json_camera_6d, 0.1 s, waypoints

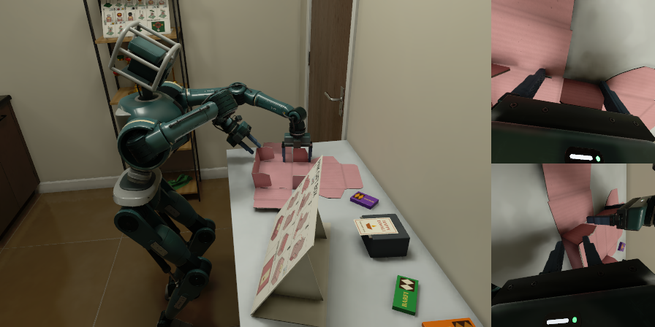R 41 -67 1665, 73 63 25, 67 -59 -45, 36. L 227 -19 1669, 5 87 49, 99 1 -12, 100. Base. Camera 826, -5 -87 -49
{"right": {"position": [0.041, -0.067, 1.665], "rotation": [0.134, -0.497, 0.857, 0.670, -0.592, -0.448], "gripper": 0.036}, "left": {"position": [0.227, -0.019, 1.669], "rotation": [0.105, -0.491, 0.865, 0.993, 0.007, -0.117], "gripper": 0.100}, "base": [0.000, 0.000, 0.000]}

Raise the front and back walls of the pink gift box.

{"right": {"position": [0.059, -0.060, 1.664], "rotation": [0.141, -0.494, 0.858, 0.642, -0.614, -0.459], "gripper": 0.031}, "left": {"position": [0.226, -0.015, 1.672], "rotation": [0.100, -0.490, 0.866, 0.994, 0.012, -0.108], "gripper": 0.100}, "base": [0.000, 0.000, 0.000]}
